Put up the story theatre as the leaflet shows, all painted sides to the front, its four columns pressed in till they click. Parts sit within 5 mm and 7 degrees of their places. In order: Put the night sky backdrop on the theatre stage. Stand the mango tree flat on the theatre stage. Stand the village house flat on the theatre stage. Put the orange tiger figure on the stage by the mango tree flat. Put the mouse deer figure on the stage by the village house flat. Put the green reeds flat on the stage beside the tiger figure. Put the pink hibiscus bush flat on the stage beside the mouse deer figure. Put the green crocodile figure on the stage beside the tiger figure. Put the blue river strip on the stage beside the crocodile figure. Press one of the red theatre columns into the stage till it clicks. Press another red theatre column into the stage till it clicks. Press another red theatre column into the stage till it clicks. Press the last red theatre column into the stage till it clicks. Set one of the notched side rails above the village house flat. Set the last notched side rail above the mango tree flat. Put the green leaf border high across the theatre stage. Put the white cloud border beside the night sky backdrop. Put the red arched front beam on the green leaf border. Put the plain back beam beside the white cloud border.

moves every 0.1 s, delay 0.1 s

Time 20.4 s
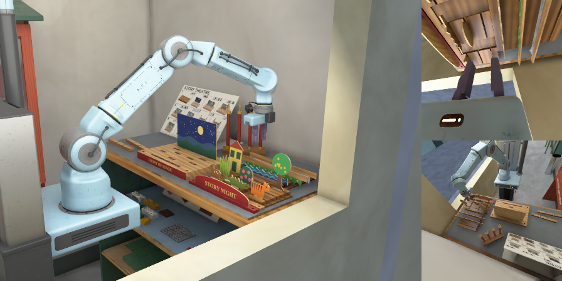C516 R552601615500600500576500565030e477525594

R531505463
R527505468
R521504476
R513502485
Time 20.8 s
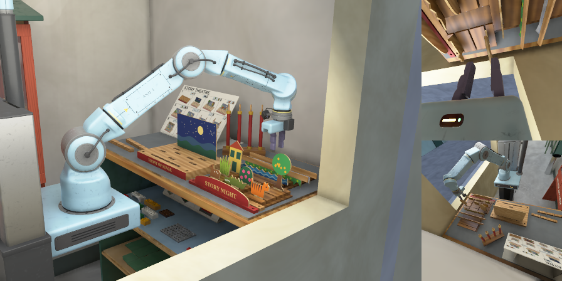C516 R564604601499600501576500565030e486532587

R506501493
R501500499
hold
hold
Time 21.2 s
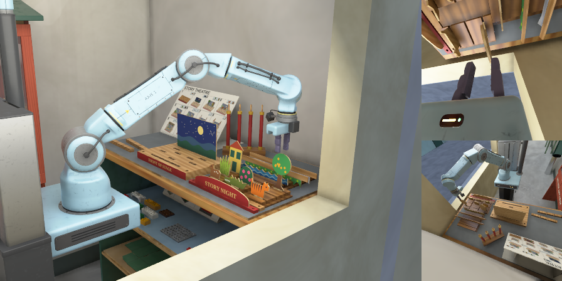C516 R565604600500600500576500565030e487533586

hold
R500509500499499500500
R499519500
R499523500
R499520500
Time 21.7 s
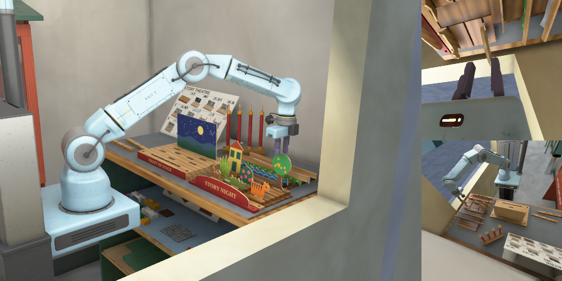C516 R565609600500600499575501566030e488535587

R496515497
R494509495
R493504494
R493503494
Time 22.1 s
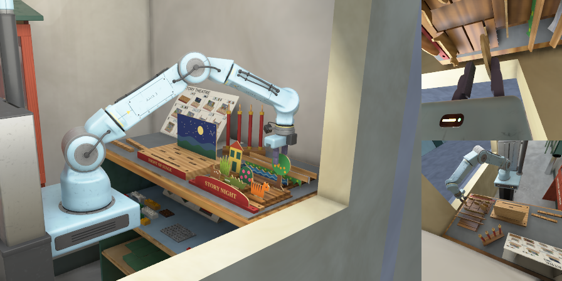C516 R563615598500600500575501566030e488534587

R495502496
hold
hold
R500500500500500500470
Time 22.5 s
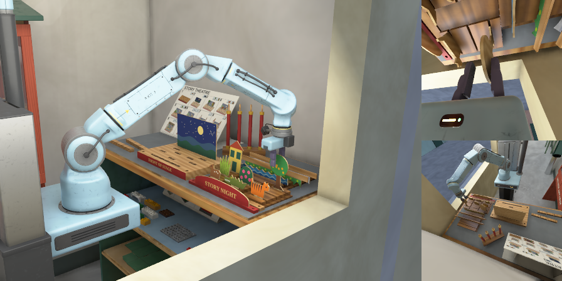C516 R562615597500600500575500566030e487533586

R500500500
hold
hold
hold
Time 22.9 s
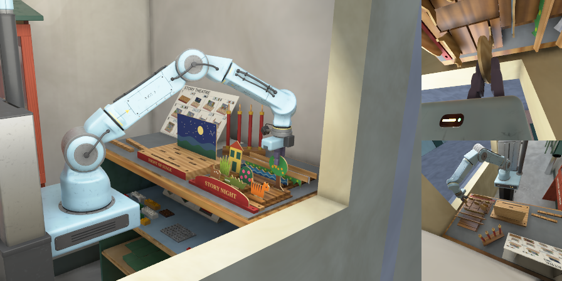C516 R562615597500600500575500566003e487533586

hold
hold
hold
R500491500
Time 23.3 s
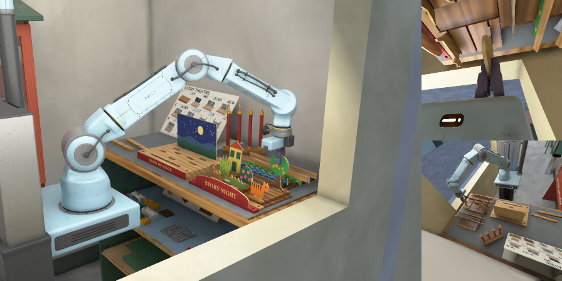C516 R562615597500600500575500566002e487533586

R500480500
R500470500
R500464500
R498456502
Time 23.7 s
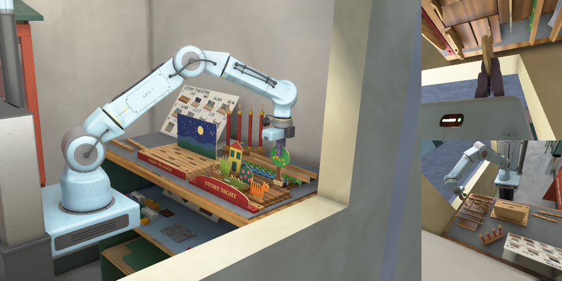C516 R562603597500600500575500566002e484529585

R494453505501500499500
R483463516501500498500
R471479526502500498500
R463494534502500497500
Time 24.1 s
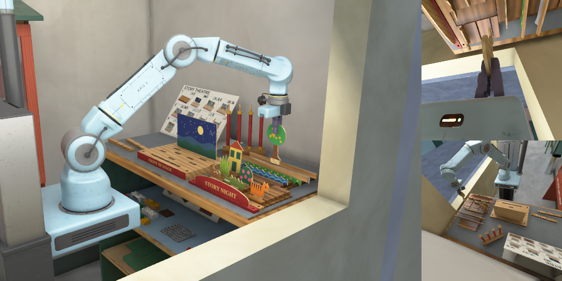C516 R554588603502600501575497566002e475520586

R461503535503500497500
R461507535503500497500
R462508535502500497500
R460508536502500497500
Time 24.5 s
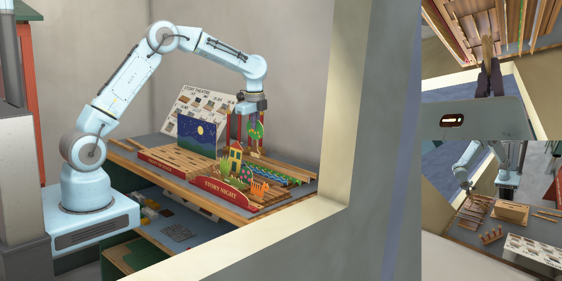C516 R537590619507600505575491565002e461511591

R460507535503500497500
R462506534503500498500
R461507535503500498500
R461508536503500497500
